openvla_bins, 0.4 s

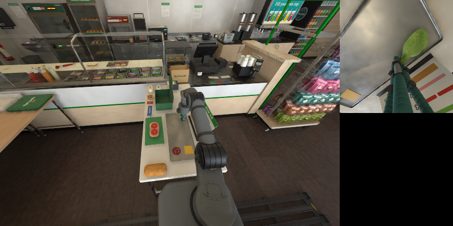R 121 72 1060, 0 71 70, -10 -70 71, 6. Camera 843, 0 -71 -71

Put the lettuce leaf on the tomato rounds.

119 89 86 129 127 128 10
